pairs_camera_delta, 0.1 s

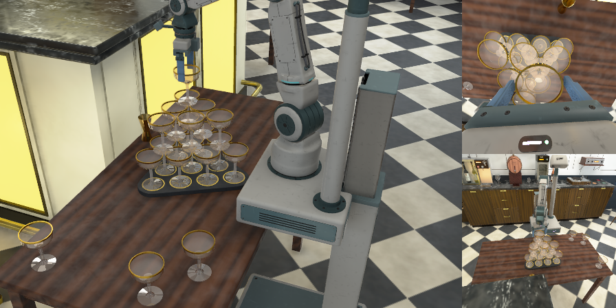R -147 -270 1630, -2 84 54, 19 -53 83, 97. Base. Camera 1015, 1 -84 -54

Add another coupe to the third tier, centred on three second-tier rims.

position x=+0 y=-16 z=-11 | base forward=+0 left=+0 turn_left=+0.0
